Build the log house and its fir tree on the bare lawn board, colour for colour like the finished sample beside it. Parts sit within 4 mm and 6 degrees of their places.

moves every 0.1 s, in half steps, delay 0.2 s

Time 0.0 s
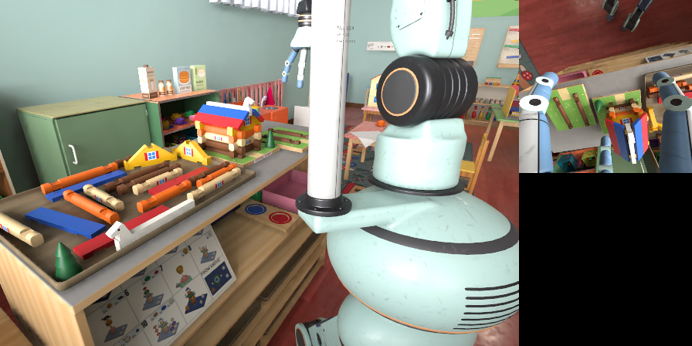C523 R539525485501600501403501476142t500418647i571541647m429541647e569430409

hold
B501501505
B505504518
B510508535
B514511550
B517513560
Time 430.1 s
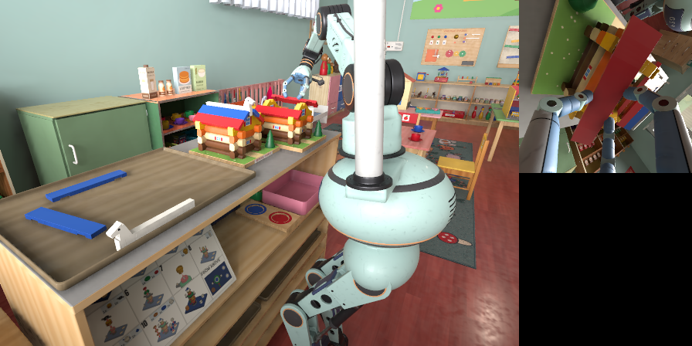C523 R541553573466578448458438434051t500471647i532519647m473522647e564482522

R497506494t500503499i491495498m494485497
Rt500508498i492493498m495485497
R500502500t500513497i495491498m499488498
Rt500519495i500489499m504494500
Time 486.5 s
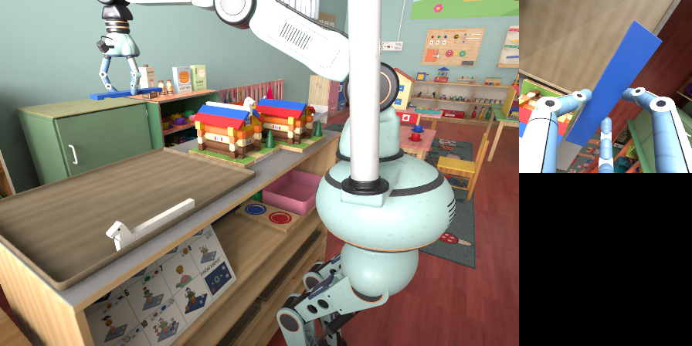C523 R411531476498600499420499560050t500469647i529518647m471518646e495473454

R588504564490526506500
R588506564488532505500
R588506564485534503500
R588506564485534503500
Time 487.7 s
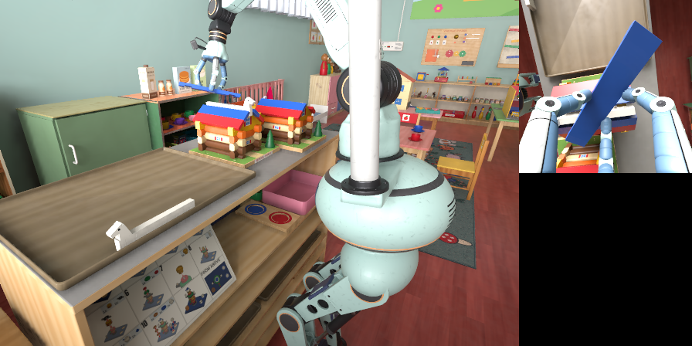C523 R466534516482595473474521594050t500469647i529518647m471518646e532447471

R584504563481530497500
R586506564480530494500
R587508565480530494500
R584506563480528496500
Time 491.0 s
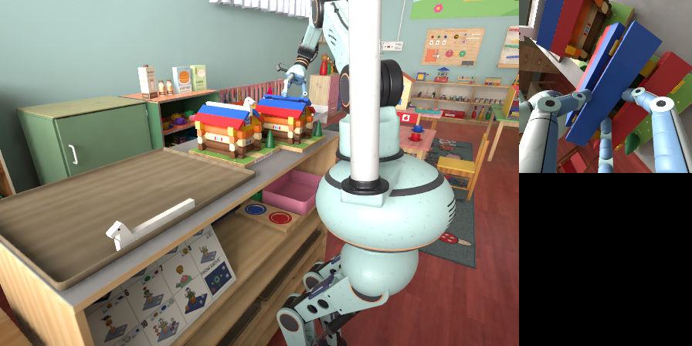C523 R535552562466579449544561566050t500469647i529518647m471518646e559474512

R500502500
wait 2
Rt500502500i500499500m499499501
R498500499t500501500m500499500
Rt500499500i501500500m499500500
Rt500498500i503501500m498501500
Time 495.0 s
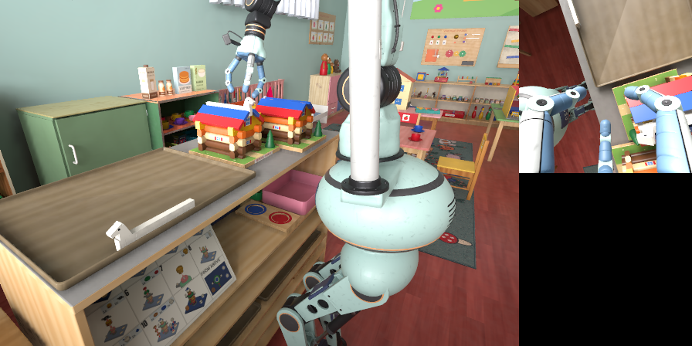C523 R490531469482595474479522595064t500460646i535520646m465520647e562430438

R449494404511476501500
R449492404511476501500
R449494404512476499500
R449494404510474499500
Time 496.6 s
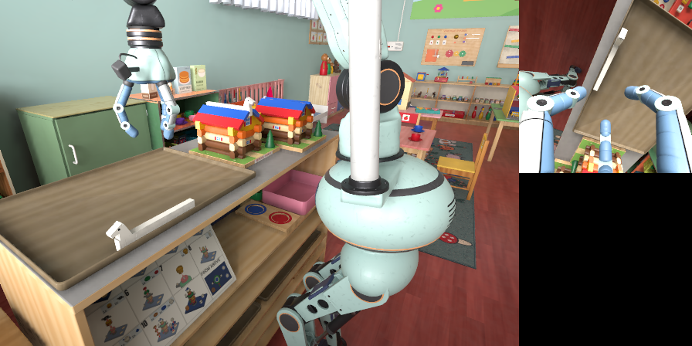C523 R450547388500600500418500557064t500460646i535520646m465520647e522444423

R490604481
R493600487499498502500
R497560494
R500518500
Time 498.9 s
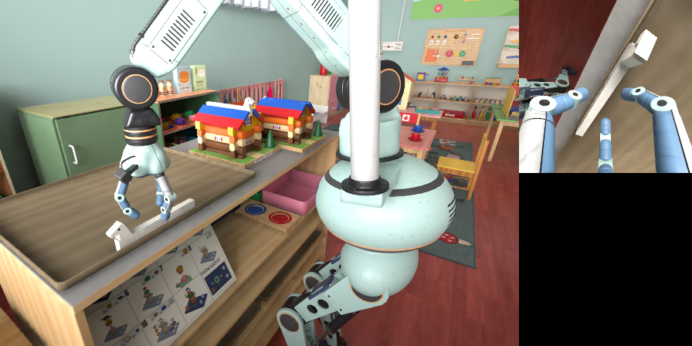C523 R447583384499600501416499554052t500465646i528516646m470517647e504460414

R500518500t500501500i499500500m501499500
R500510500t500506498i491495497m509495497
Rt500501500i499500500m501499500
Rt500506499i493496498m508495498
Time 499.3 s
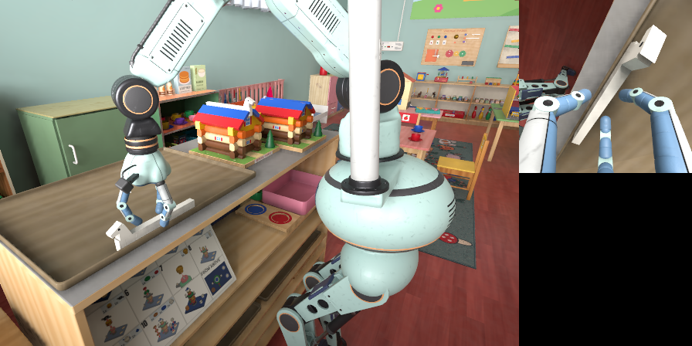C523 R447586384499600500416499554046t500468646i526515646m473515646e502463413

Rt500499501i504502501m497502501
Rt500507501i493496501m507496501
Rt500515501m506497501
hold
hold
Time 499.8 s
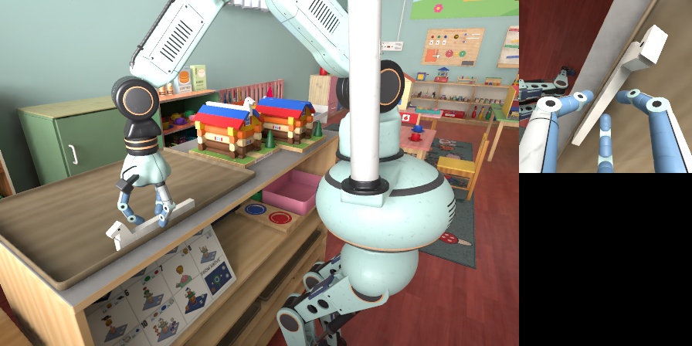C523 R447586384499600500416499554035t500474647i522513646m478513647e502463413

Rt500508499i498498500m503498500
Rt500510497i497495499m504495499
Rt500513495i496493498m505493498
Rt500514494i495491498m506491497
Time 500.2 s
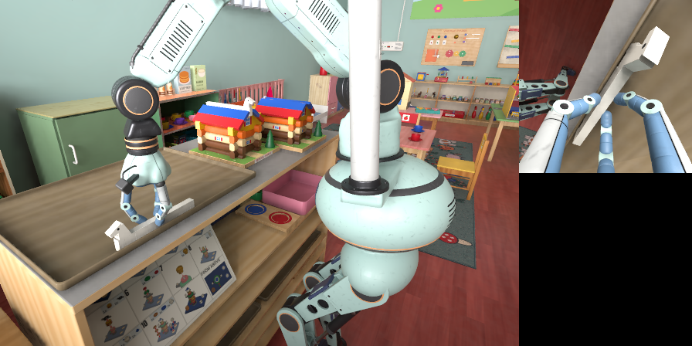C523 R447586384499600500416499554022t500485648i518512647m483512648e502462413

Rt500515492i494489497m507489496
Rt500516490i493487495m507487494
R500502500
hold
hold
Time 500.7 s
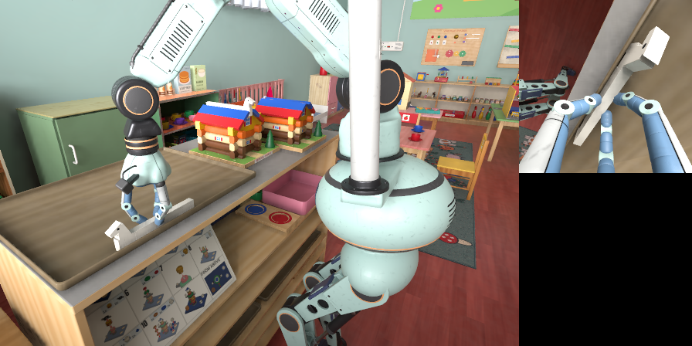C523 R447586384499600500416499554021t500484647i517511647m484511647e502463413

R500488500
R500472500
R502452501
R501440503
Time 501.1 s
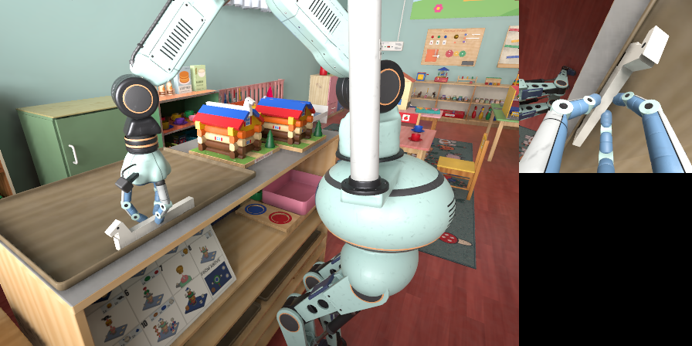C523 R447584384499600501416499554020t500484647i516511647m484511646e503461414

R501460503
R500488500
hold
R500500500
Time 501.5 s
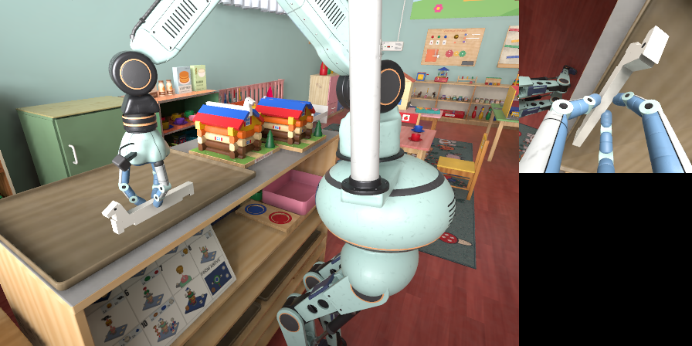C523 R447575384499600500416499554020t500484647i516511647m484511646e507457416

R502494501
R502472505
R504444509
R512420520500496500500
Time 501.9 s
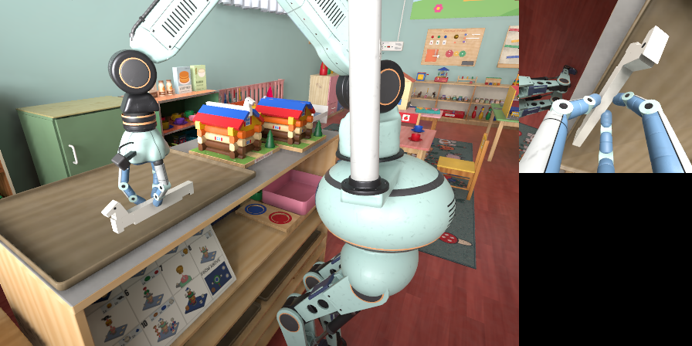C523 R447573385499600501416499554020t500484647i516511647m484511646e508456416

R517406532501492498500
R523406546501488498500
R529414559500482500500
R536430572500478500500
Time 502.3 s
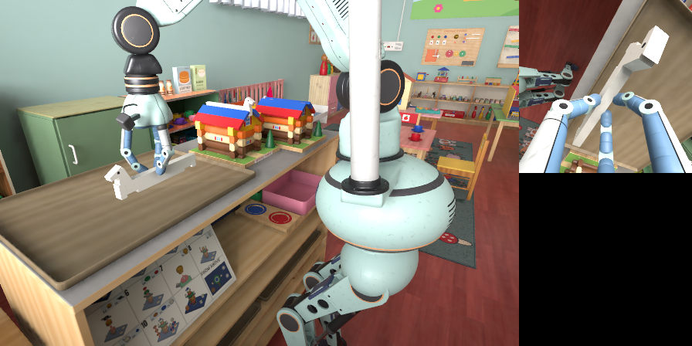C523 R452551393499600501412499548020t500484647i516511647m484511646e519446423

R542444582501474498500
R546458588501472498500
R547470594501472498500
R548478596501472498500
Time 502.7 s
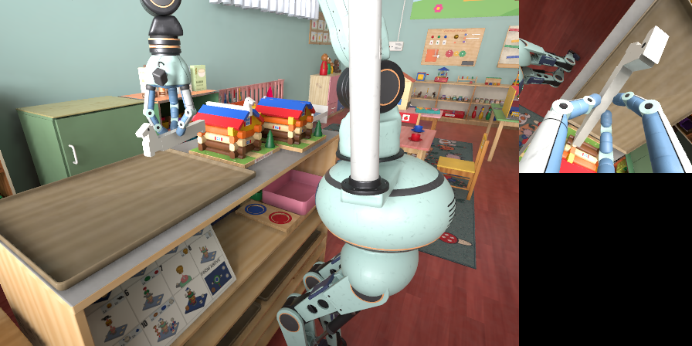C523 R460541409499600500405499532020t500484647i516511647m484511646e534437433

R548484596501474498500
R550486597501474498500
R549486599501472498500
R548486596502472501500
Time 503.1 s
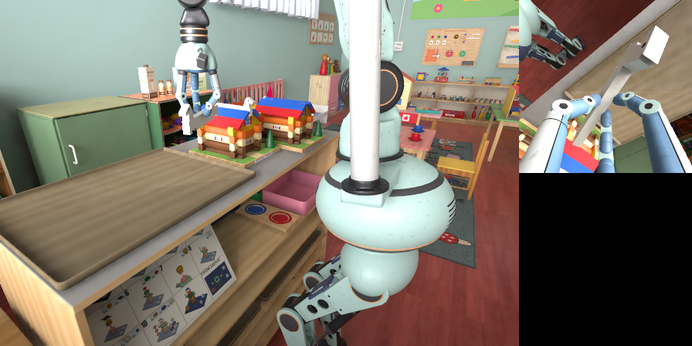C523 R470536431499600500401500512020t500484647i516511647m484511646e548433440

R549486599502472501500
R550484597503472499500
R548484596501472498500
R549486599501472498500
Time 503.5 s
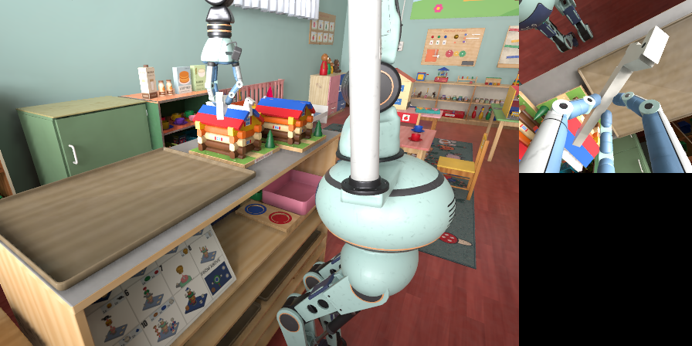C523 R483532455499600500401499488020t500484647i516511647m484511646e559431441

R548486601503474499500
R547484598503474499500
R547486598503472499500
R548486601503472499500
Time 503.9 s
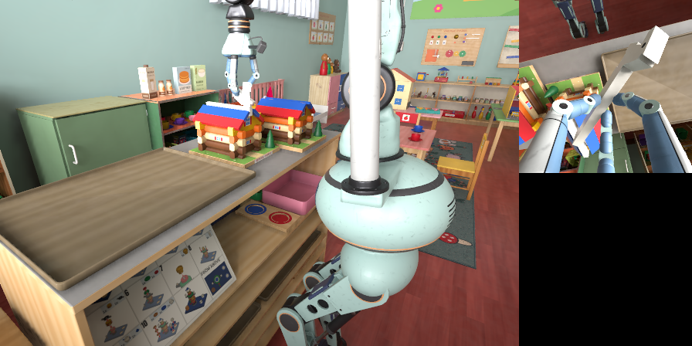C523 R492529474499600499404499471020t500484647i516511647m484511646e563430439

R548486601503472499500
R546484600503472499500
R548486601503472499500
R550486602503472499500
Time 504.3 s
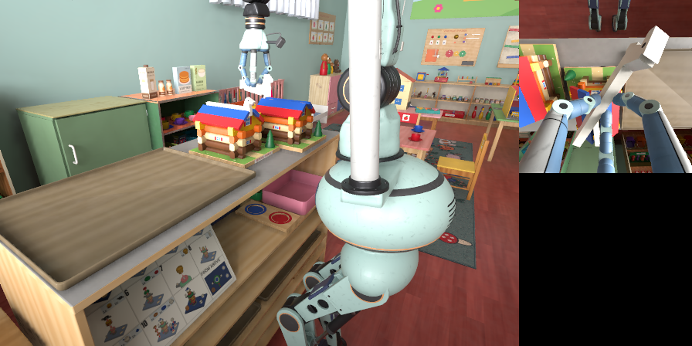C523 R503526495499600500413499451020t500484647i516511647m484511646e561430439

R548486601501474498500
R547484603501472498500
R548486601503472499500
R550490602503474499500
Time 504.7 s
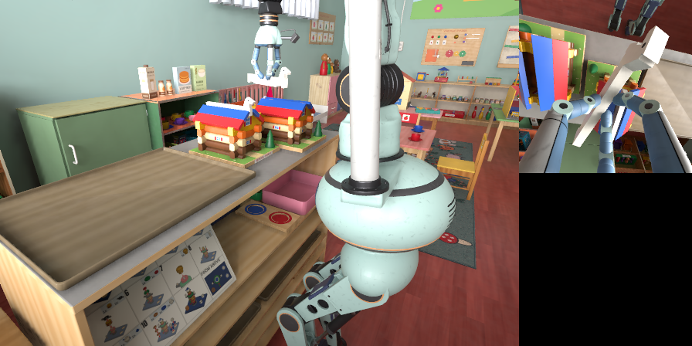C523 R513522517500600499425499434020t500484647i516511647m484511646e556432446

R548496601503476499500
R549506604503478499500
R548520596503482499500
R542546586501488498500
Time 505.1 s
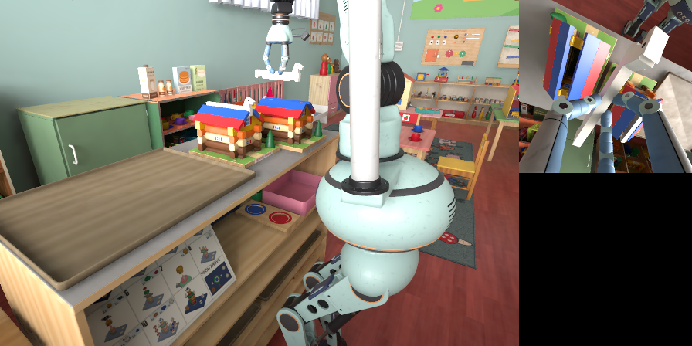C523 R524521539500600500439500421020t500484647i516511647m484511646e553436460

R535566571501492498500
R523574546
R511568522
R503548506
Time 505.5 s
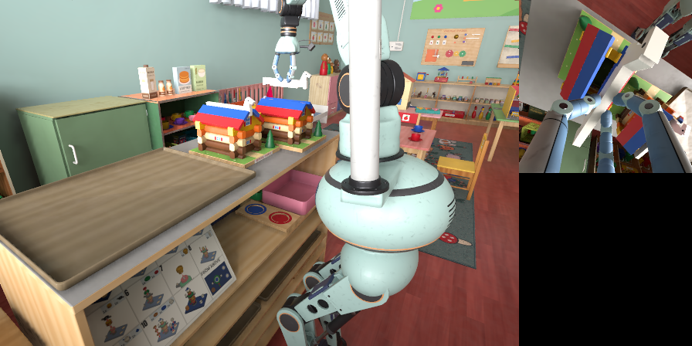C523 R532536554500600499445500417020t500484647i516511647m484511646e551442474

R499528502502500501500
R499516502
R500510500
R500506500
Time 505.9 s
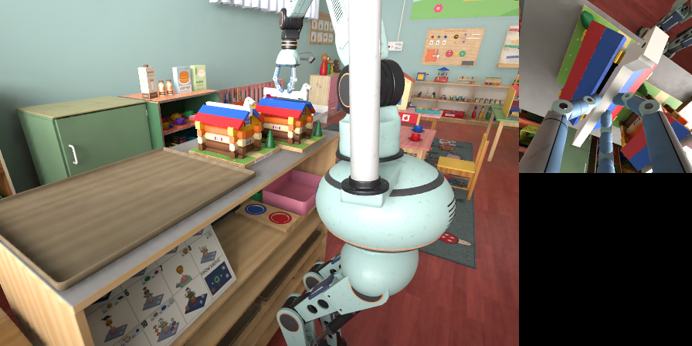C523 R532541555500600500445500417020t500484647i516511647m484511646e550443477

hold
R500502500
hold
hold
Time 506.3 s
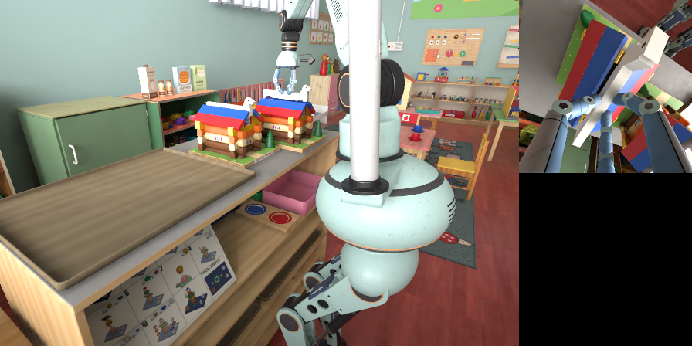C523 R532542555500600500445500417020t500484647i516511647m484511646e550443477

hold
R501500498498500499500
R501502498496500498500
R500508500
R499510502
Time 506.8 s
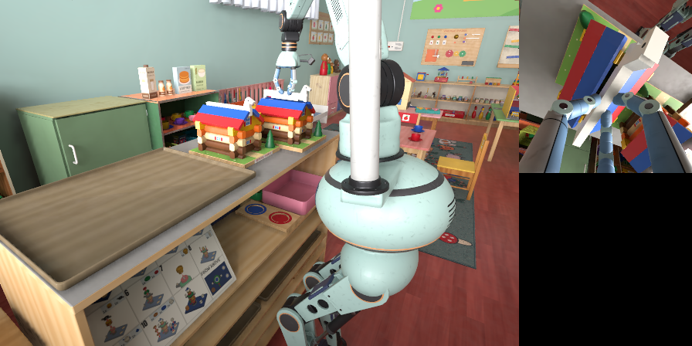C523 R532543555500600499445499417020t500484647i516511647m484511646e550444478

R500510500
R500510500
R500510500
R500510500
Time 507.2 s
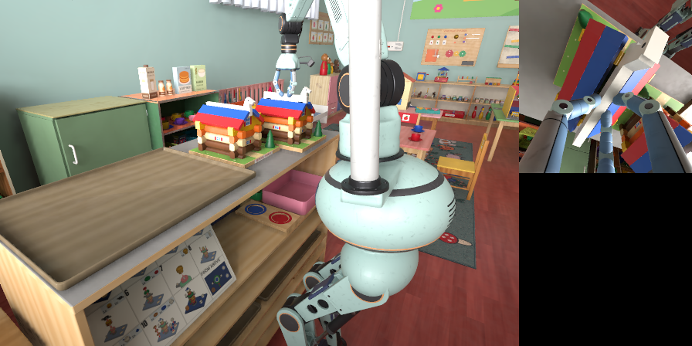C523 R532545555501600499445499417020t500484647i516511647m484511646e550445479

R500508500
R500506500
hold
hold
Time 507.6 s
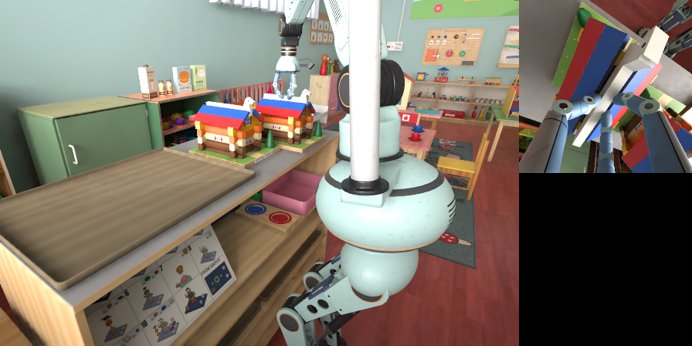C523 R532547555501600499445499417020t500484647i516511647m484511646e550445480

hold
R500498500t500501500i500499500m500499500
R498496499t500499500i499500500m501500500
R499494497t500498500i502501500m498501500
R499490497t500497499i504502500m496502500
R499480497t500489499i510504499m490504500
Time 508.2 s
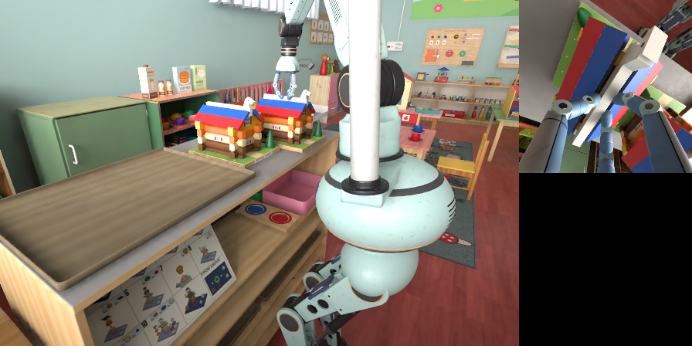C523 R532546555501600499445499417023t500482648i517512647m484512647e550445479

R497468496t500481499i515507499m484508500
R493450483498496499500t500485500i511505500m489505500
R489438467500492500500t500492500i507503500
R477444438500486500500i502501500
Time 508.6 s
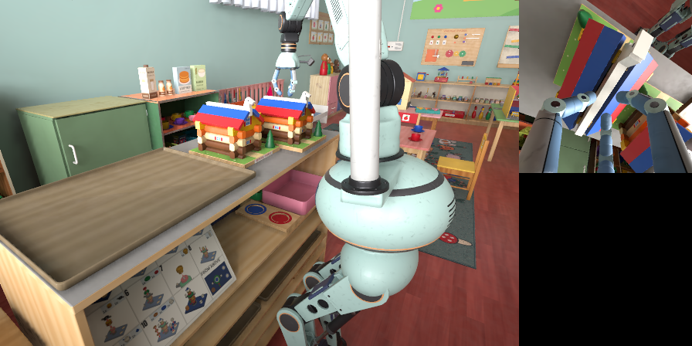C523 R531539553501600499446499416052t500466647i529517647m471518647e550443476

R469462410500480500500
R466474400500478500500
R464478399499476502500
R463480396499476502500
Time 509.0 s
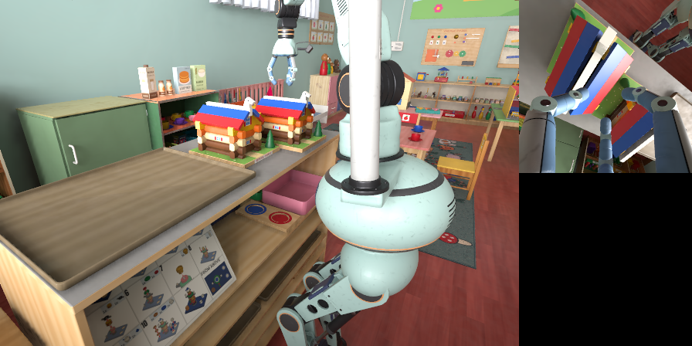C523 R526530538501600500455500410055t500464647i531518647m469518647e553435459

R463480396499476502500
R466482402500478500500
R468484412498482499500
R475488432497488501500
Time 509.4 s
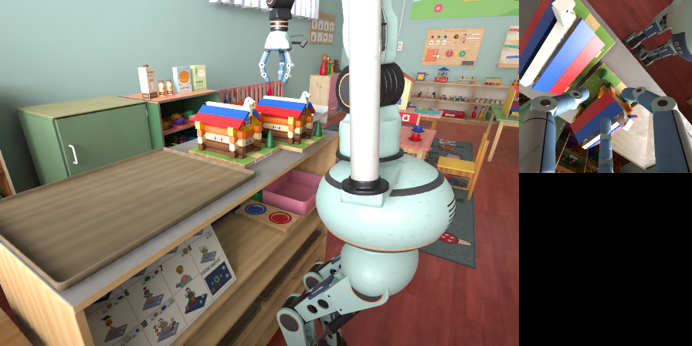C523 R518525516500600501472501404055t500464647i531518647m469518647e559431442

R484492457
R493496480
R498500495
hold
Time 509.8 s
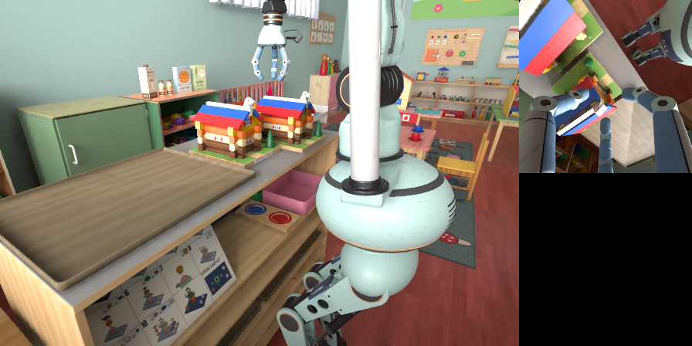C523 R514523503500600500479501402055t500464647i531518647m469518647e563430437

hold
hold
hold
hold
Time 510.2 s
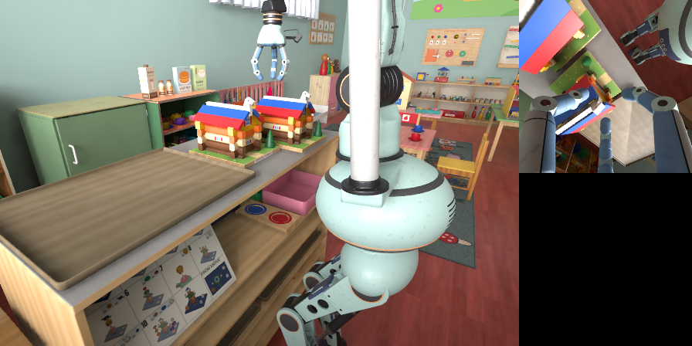C523 R514523503500600500479500402055t500464647i531518647m469518647e563430437

hold
hold
hold
hold
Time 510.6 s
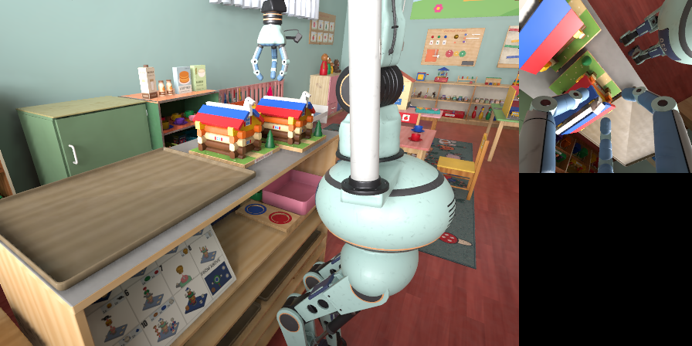C523 R514523503500600500479500402055t500464647i531518647m469518647e562430437

done
